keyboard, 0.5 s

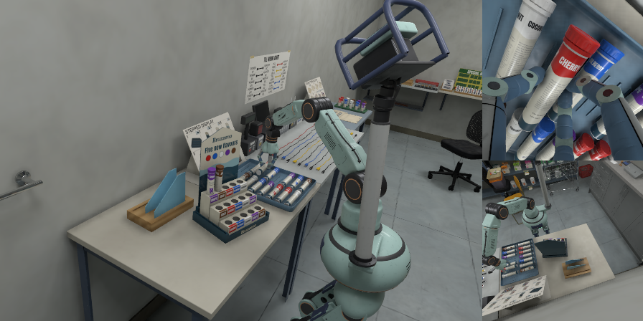R 228 797 1705, 0 100 2, 88 1 -47, 19, tips 0 -30 148, 7 8 147, -8 8 148. Base. Camera 853, 4 41 91, 99 -11 0

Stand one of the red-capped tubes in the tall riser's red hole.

> a19 r58 s86 i6 q28 j12 x16 thumb 0 10 -6 index -3 -6 -3 middle 4 -8 -5
